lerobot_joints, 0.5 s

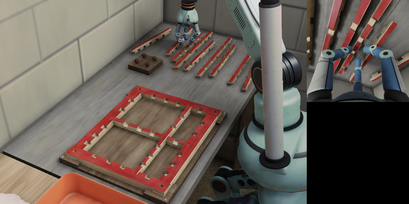R joints 39 36 76 8 60 -41, 444 -367 55, -1 0 -100, 100 -2 -1, 32, tips 0 -24 146, 21 12 147, -21 12 147. Torso joints 166. Base. Camera -245 1161 889, 40 -71 -58, -87 -49 0
{"j1.pos": 38.8, "j2.pos": 36.2, "j3.pos": 75.7, "j4.pos": 7.7, "j5.pos": 60.3, "j6.pos": -41.2, "grip.pos": 22, "thumb_x.pos": 0.0, "thumb_y.pos": -23.7, "thumb_z.pos": 146.3, "index_x.pos": 20.8, "index_y.pos": 12.1, "index_z.pos": 146.5, "middle_x.pos": -20.7, "middle_y.pos": 12.4, "middle_z.pos": 146.7, "t1.pos": 165.6, "forward.pos": 0.0, "left.pos": 0.0, "turn_left.pos": 0.0}

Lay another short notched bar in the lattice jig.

{"j1.pos": 38.4, "j2.pos": 37.0, "j3.pos": 76.1, "j4.pos": 7.7, "j5.pos": 58.9, "j6.pos": -41.0, "grip.pos": 23, "thumb_x.pos": 0.0, "thumb_y.pos": -23.6, "thumb_z.pos": 146.3, "index_x.pos": 20.9, "index_y.pos": 12.0, "index_z.pos": 146.5, "middle_x.pos": -20.8, "middle_y.pos": 12.3, "middle_z.pos": 146.6, "t1.pos": 165.6, "forward.pos": 0.2, "left.pos": 0.2, "turn_left.pos": 0.0}
